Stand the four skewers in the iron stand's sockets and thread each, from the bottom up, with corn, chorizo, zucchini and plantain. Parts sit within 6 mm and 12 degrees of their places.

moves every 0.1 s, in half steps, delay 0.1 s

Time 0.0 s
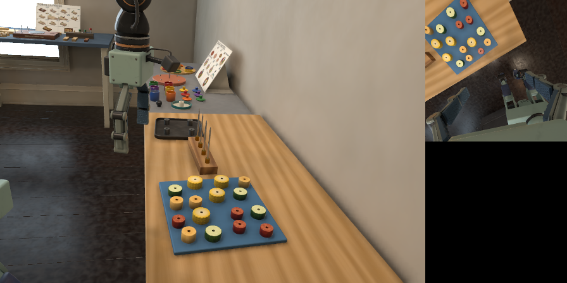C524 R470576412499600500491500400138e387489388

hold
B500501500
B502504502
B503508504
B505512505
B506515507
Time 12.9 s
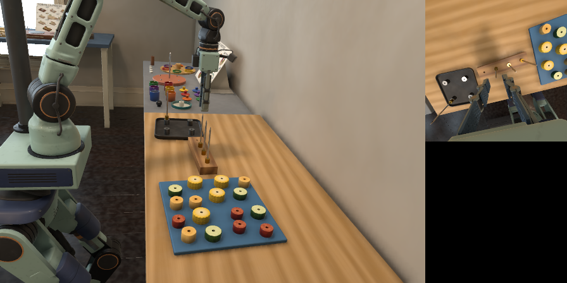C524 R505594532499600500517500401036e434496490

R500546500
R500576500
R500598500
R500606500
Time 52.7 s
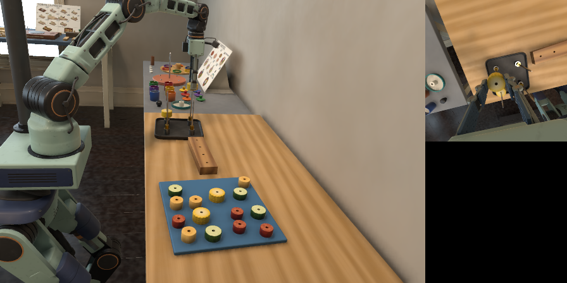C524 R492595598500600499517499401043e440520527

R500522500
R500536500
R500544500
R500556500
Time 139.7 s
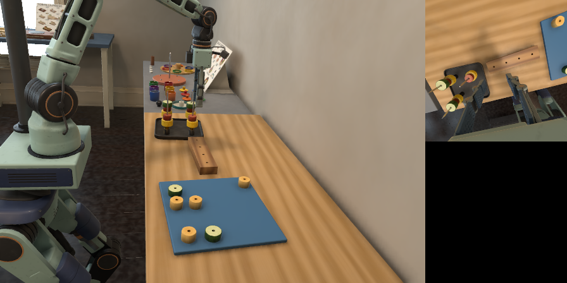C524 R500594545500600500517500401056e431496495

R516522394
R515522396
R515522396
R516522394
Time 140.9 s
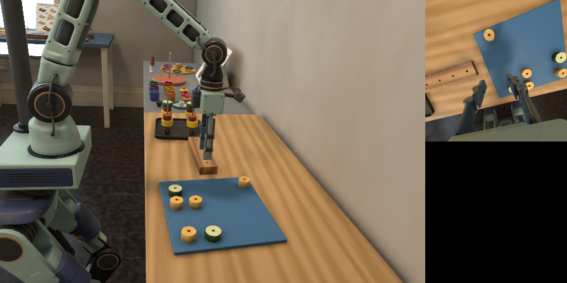C524 R509609475499600500517500401056e435494477

R515522396
R515524396
R516526394
R517524397
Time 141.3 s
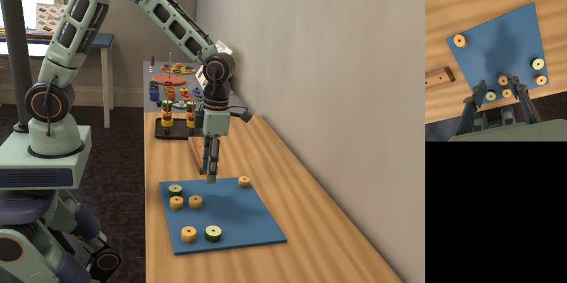C524 R512614452499600500517501401056e443498473

R515524396
R513528395
R513528409
R511526427
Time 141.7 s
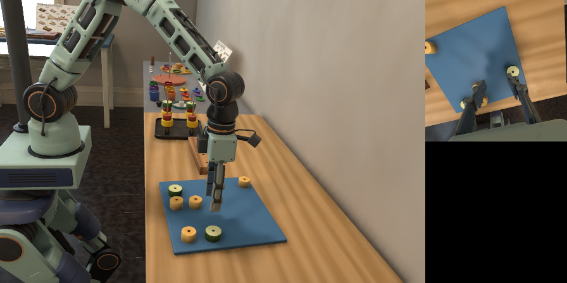C524 R516620429499600501517501401056e452503464

R508520457
hold
R501502498
hold
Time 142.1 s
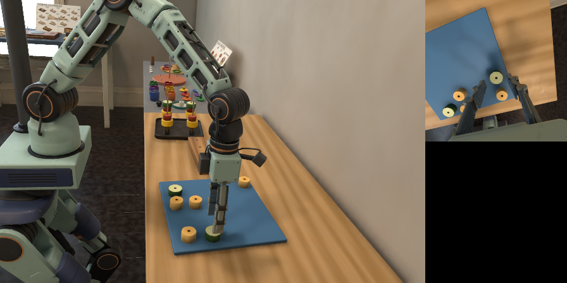C524 R518625416499600501517501401056e457507459

hold
R500520500
R498540499
R498546499
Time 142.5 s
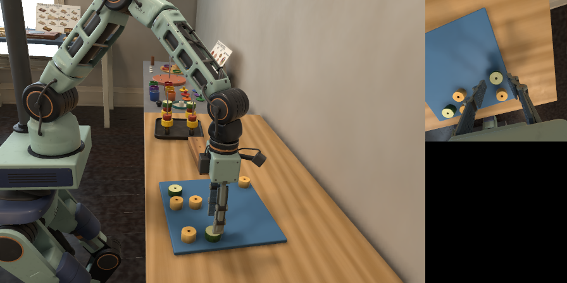C524 R518626416500600500517500401056e458508459

R500534500
R500518500
hold
hold
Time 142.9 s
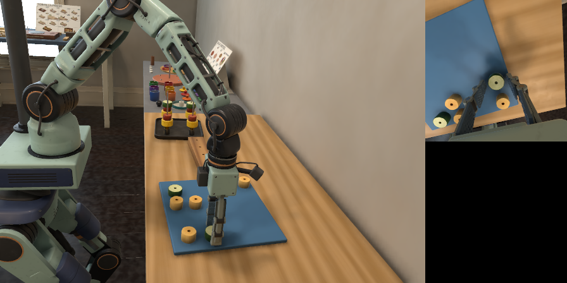C524 R517634416499600500517500401056e461511457

hold
R502500501500500500478
hold
R500500500
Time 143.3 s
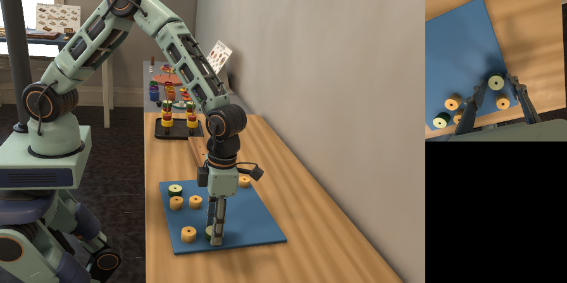C524 R517634416499600500517500401050e461511457

hold
hold
hold
R500484500500500500492
R499454502
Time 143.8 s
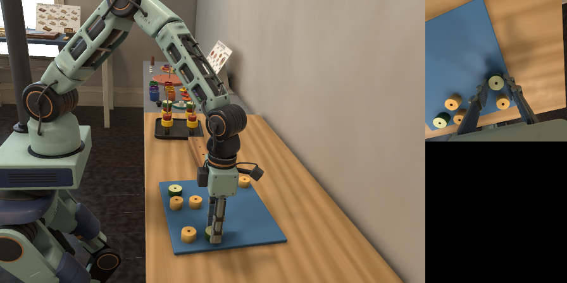C524 R517634416499600500517500401040e461511457

R493434519
R485428550
R475440579
R469460596
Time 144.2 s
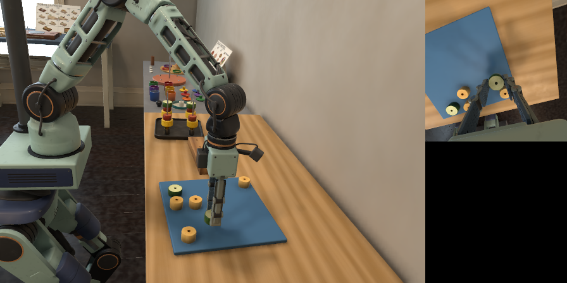C524 R516624419500600500517500401039e453504461

R467474604
R468478607
R468478607
R466478606
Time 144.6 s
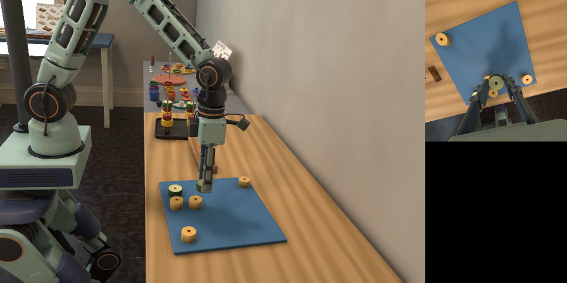C524 R510615440500600499517499401039e440496470

R466478606
R467478604
R466478606
R466476606
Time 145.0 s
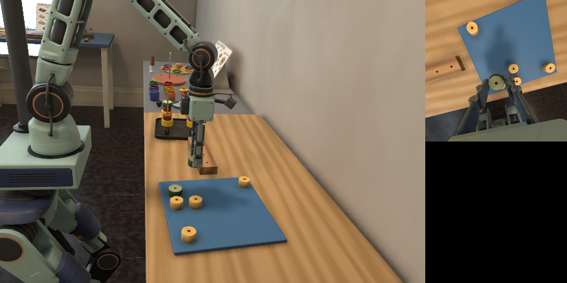C524 R503610463500600499517499401039e428492474

R466476606
R467478604
R467478604
R467478604
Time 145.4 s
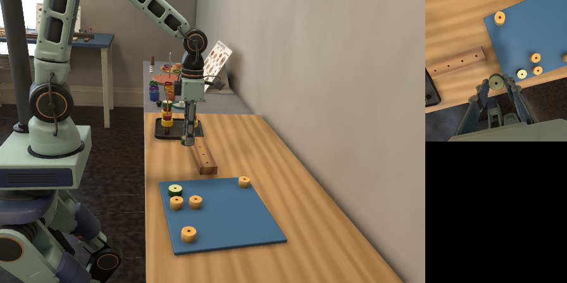C524 R495604489500600499517499401039e420490476

R467478604
R469478605
R468476607
R466478606
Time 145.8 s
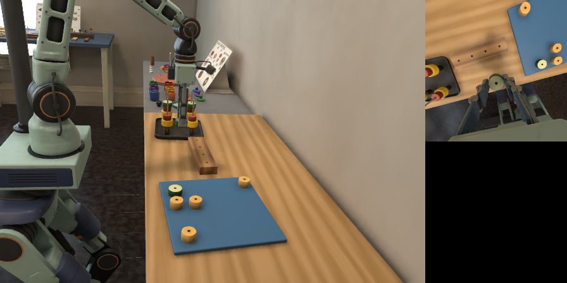C524 R487599512500600499517499401039e417490478

R466480606
R467480604
R467482604
R468484607e509510542
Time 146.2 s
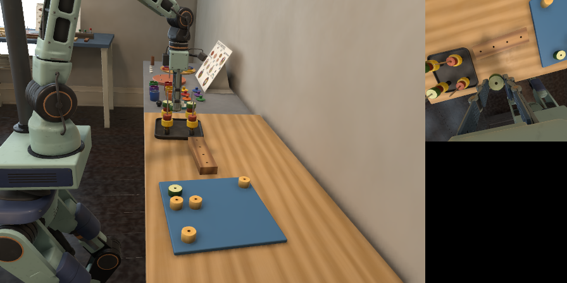C524 R480595535500600499517499401039e418490484

R469488605
R466494608
R471506592
R477516571
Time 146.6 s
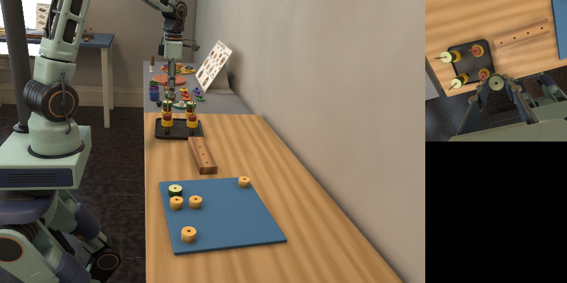C524 R474592556500600498517498401039e421493494

R487518545
R496508518
hold
hold
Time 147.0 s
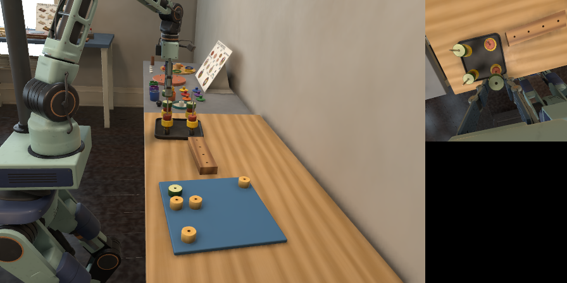C524 R470595570500600499517499401039e424496501

hold
hold
R500514500
R503530499
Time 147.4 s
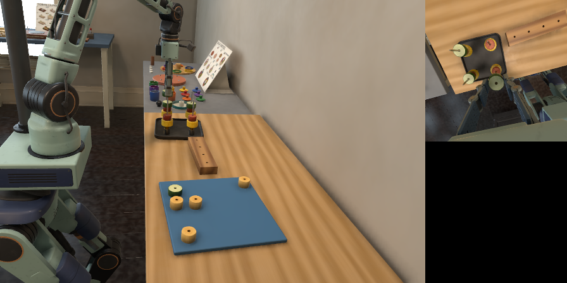C524 R470595569500600499517499401039e424496501

R503540499
R502546501
R500556500
R500568500
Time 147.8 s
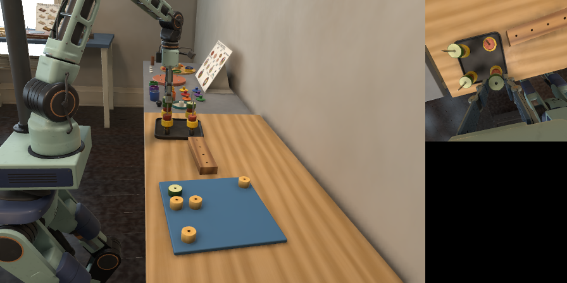C524 R470602569500600499517499401039e425497503

R500556500
R500534500
R500514500
R500504500
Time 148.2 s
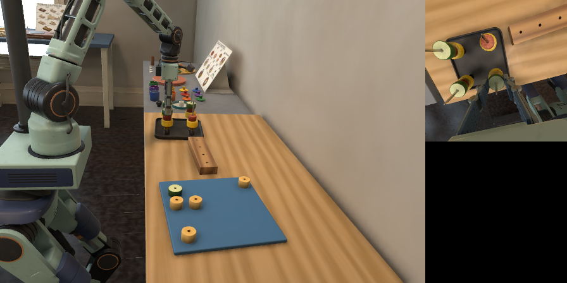C524 R470614569499600499517499401039e428500507

hold
hold
R500504500500500500517
hold
hold
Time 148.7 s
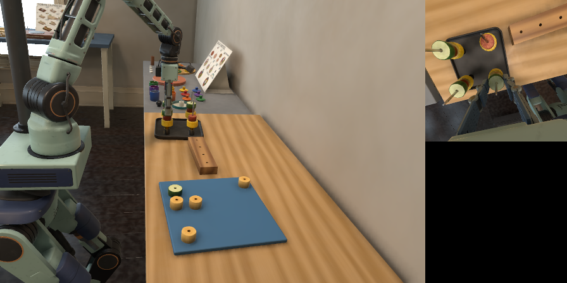C524 R470615569500600499517499401041e428500507

hold
hold
R500500500
R500484500
R500456500
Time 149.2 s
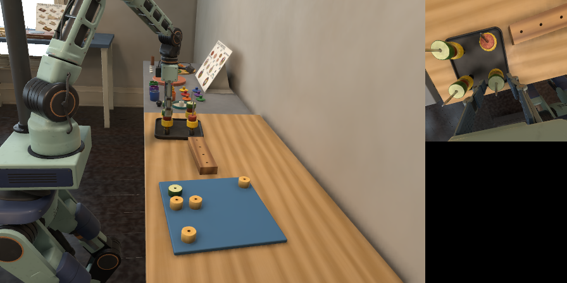C524 R470615569500600499517499401056e428500507

R501428494
R502408481500498500500
R508414457500494500500
R513440426500490500500
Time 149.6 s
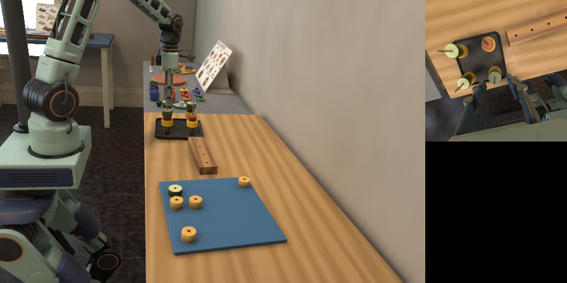C524 R470604568500600499517499401056e424496501

R519472405500488500500
R518500398497486501500
R519520396497484501500
R518528398497484501500
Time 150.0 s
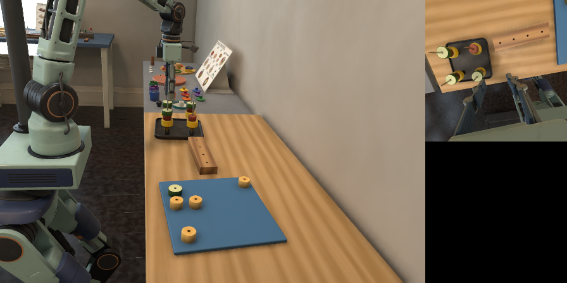C524 R474593548500600500526500403056e418491488

R518530398498484499500
R518532398498484499500
R519534396498482499500
R520534399497482501500
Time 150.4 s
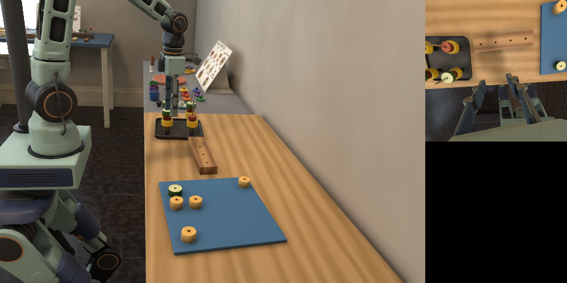C524 R478600526500600500538500408056e414489479

R518534398499482502500
R518536398500482500500
R518536400498484499500
R519536400496484498500
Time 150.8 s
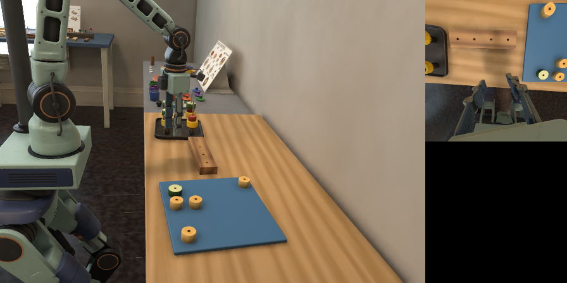C524 R481607506499600501549501413056e414489475

R520536399498484499500
R518536398498484499500
R518536400498484499500
R518540400498486499500
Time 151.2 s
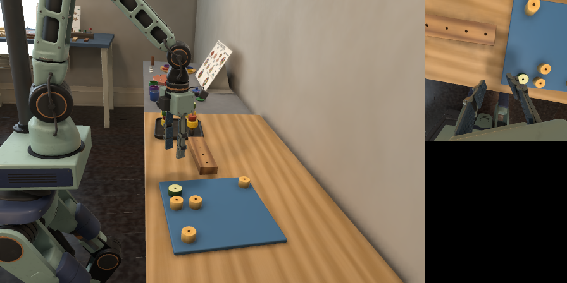C524 R485615484499600501560501420056e418490474

R517538410498490499500
R514532429498492499500
R508522457
hold
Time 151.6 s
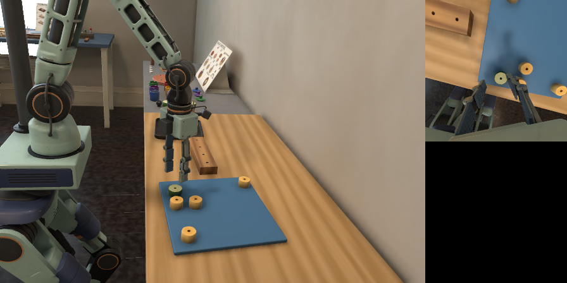C524 R489624462499600501567501426056e428492473

hold
hold
R500500500
R500512500
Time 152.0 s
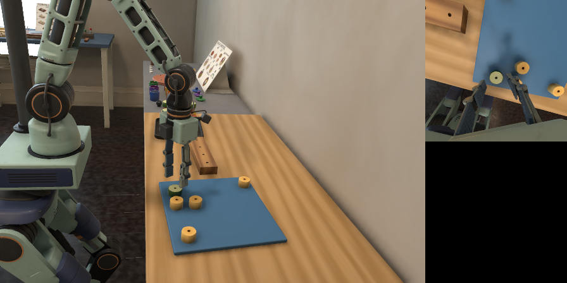C524 R489625460500600500568500426056e429492473

R500532500
R502542501
R500540500e536512513
R500528500e523510511
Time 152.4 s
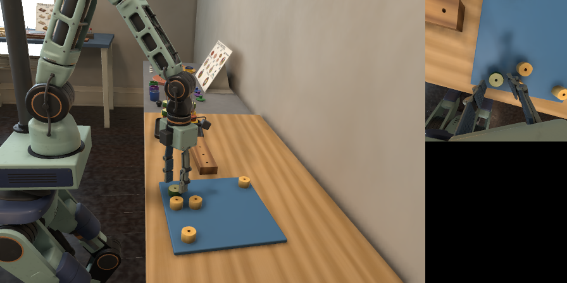C524 R490631460500600500568500426056e434494473

R500512500498500499500e509504504
hold
hold
hold
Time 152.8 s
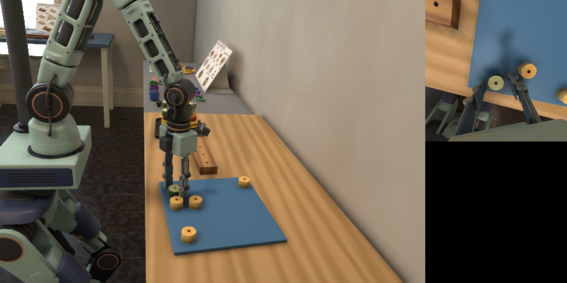C524 R489634460500600499568500426056e437495475

R500500500500500500478
hold
hold
hold
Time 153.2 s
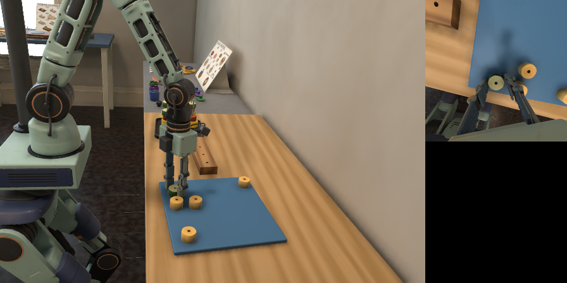C524 R489634460500600499568500426040e437495475

hold
hold
R502484501500500500493
R502458501
R499436515500502500504
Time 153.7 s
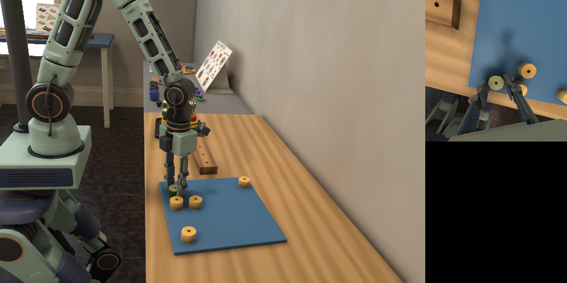C524 R490633460500600499568500426039e436494474

R500426540500506500500
R503434568499510502500
R504452589501512503500
R506464598502514501500
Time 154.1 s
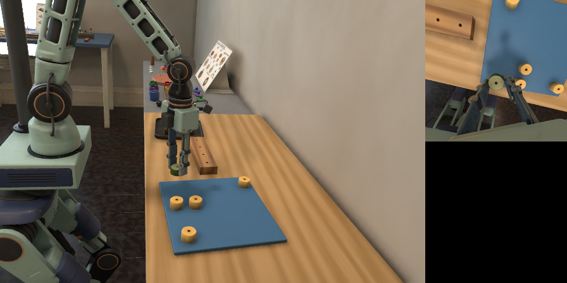C524 R490618468500600499564499423039e423491474

R505468600502516501500
R505468600502516501500
R504468602502516501500
R504470602502516501500
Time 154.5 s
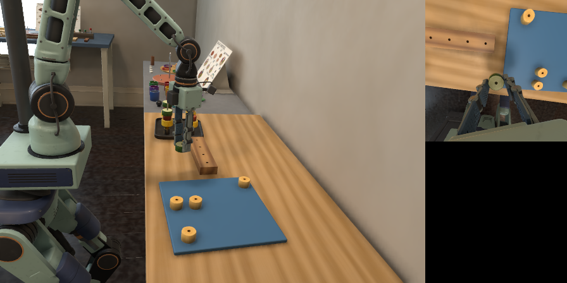C524 R491610490500600499555499416039e420490477

R505470600503516499500
R505470600503516499500
R503470599500516500500
R504470602500518500500
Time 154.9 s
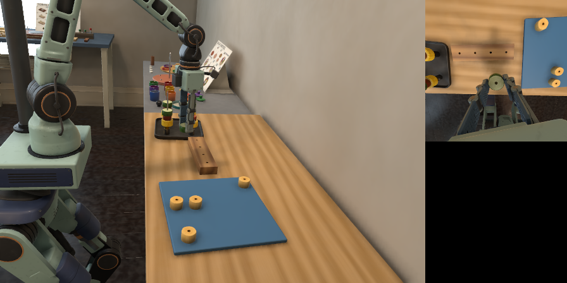C524 R492604512500600499544499410039e422491482

R505472600502516501500
R505470600503516499500
R504472602503516499500
R504474602502514501500
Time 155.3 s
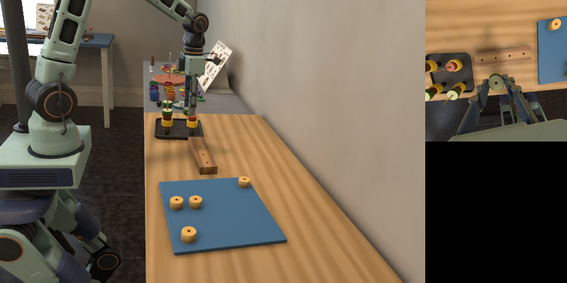C524 R493597534500600499532499405039e426493490

R504478602500514500500
R506486603501514498500
R506494603503512499500e520534563
R504506589503508499500
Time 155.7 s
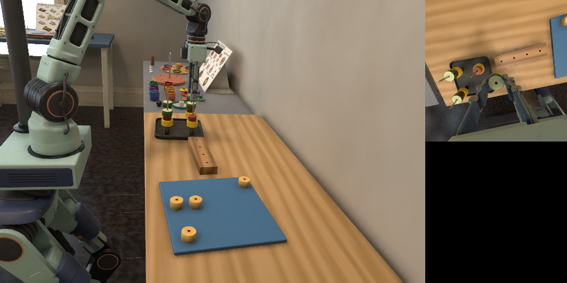C524 R494592554499600498522499403039e431499501

R503516568501504498500
R502516541
R501510516
R499502502502500501500
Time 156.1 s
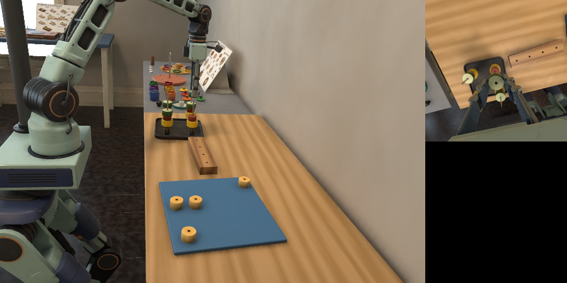C524 R495595572500600498517498402039e435505512

hold
hold
R503514499
R503528499
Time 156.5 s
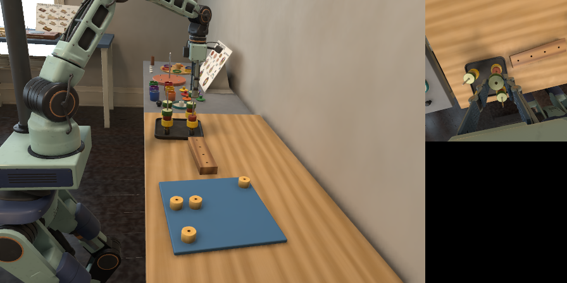C524 R495595573499600499517499401039e435505512

R501540498
R500546500
R500558500
R500568500
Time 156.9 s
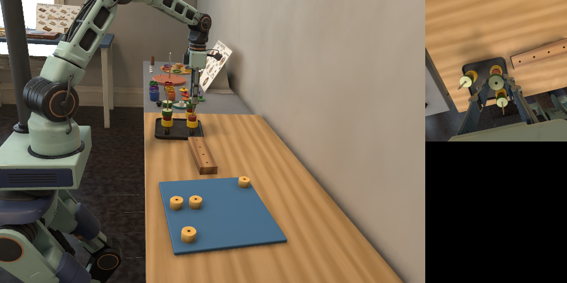C524 R495603573499600499517499401039e436507513

R500554500
R500536500
R501516498
hold
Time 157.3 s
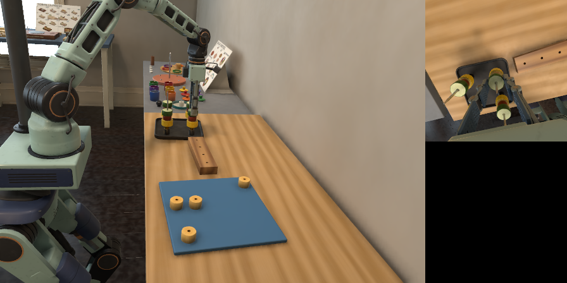C524 R495615573499600499517499401039e439509516

hold
R500502500500502500515
hold
hold
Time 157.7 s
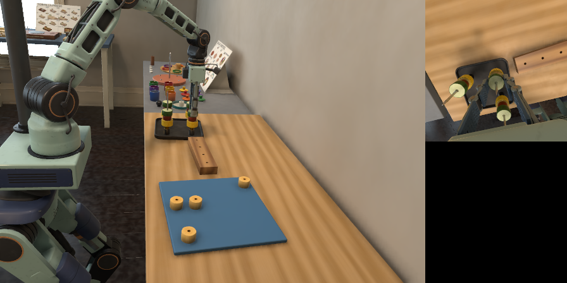C524 R495615572499600499517500401041e439509516

hold
R500484500
R500458500
R503430495
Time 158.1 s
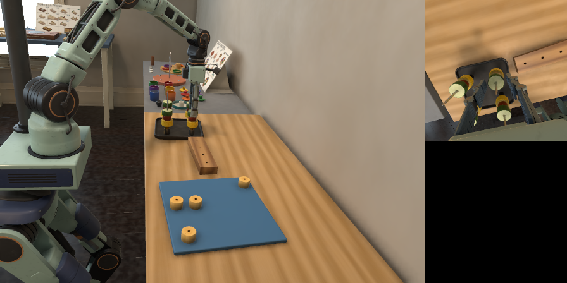C524 R495614572499600499516499401054e438509516

R507410486
R517416466
R529438441
R541466420
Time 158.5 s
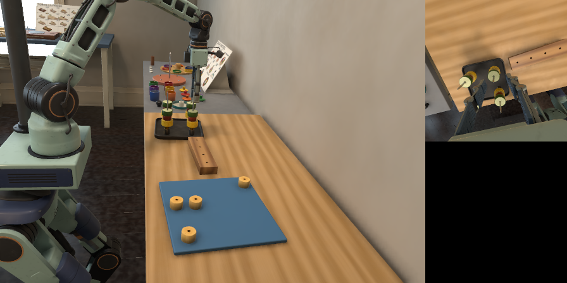C524 R496599570500600500516500401054e436505510

R545494413
R545516411
R546526409
R544530410
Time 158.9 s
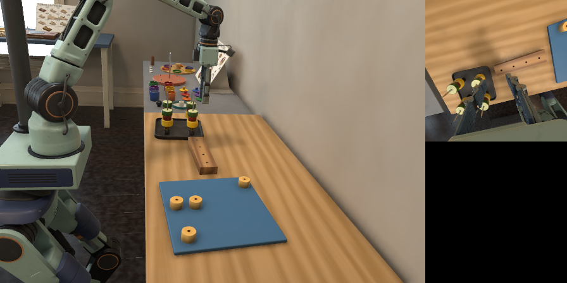C524 R506594550499600500516500401054e437501502

R544532410
R545534411
R545536413
R545538413
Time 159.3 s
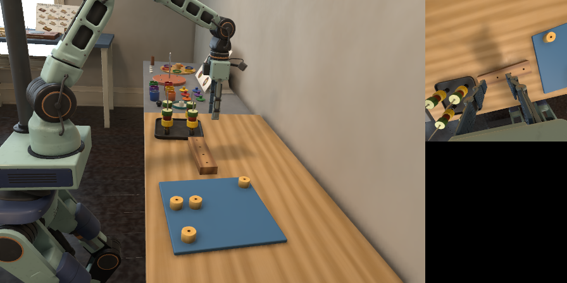C524 R515600533499600500516500401054e441501496

R543538412
R543536412
R543536412
R545538413
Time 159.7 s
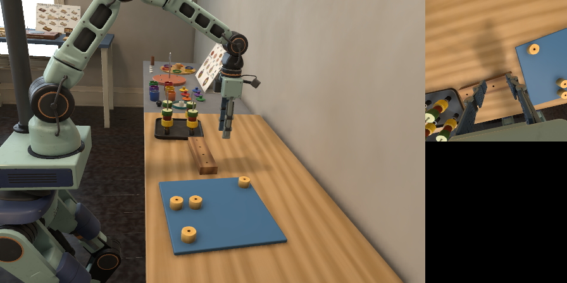C524 R525609511499600500516500401054e448503491

R545538413
R545538413
R542540414
R537538424e537526483
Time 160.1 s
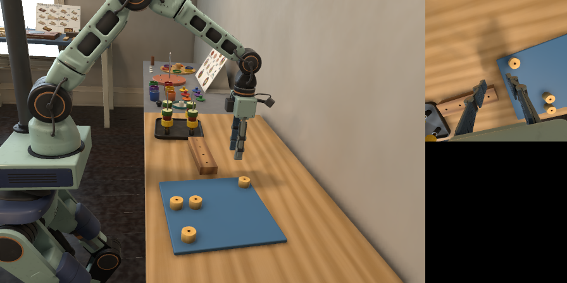C524 R535618492499600500516500401054e457508486

R529534441
R517520464
R507508486
hold
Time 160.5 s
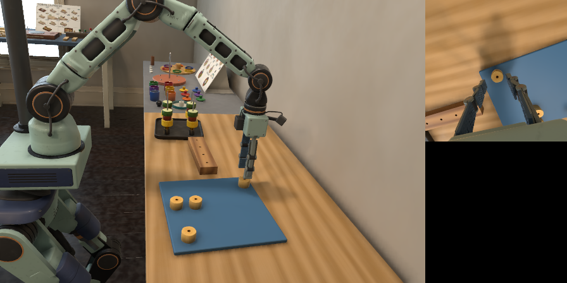C524 R541625479499600500516500401054e464513482

hold
R500500500
R501512498500500500496
R500532500
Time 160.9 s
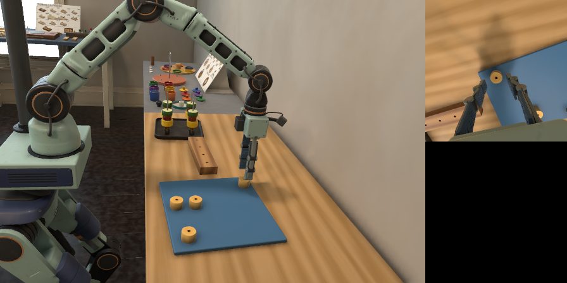C524 R542625479499600500516500401054e464513482

R500544500
R502538501
R500526500
R500512500
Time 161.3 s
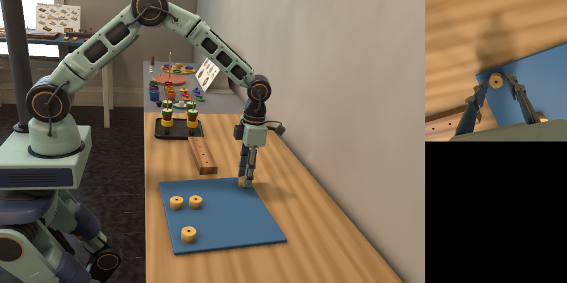C524 R542633478499600500516500401050e467517482

hold
hold
R500500500498500499479
hold
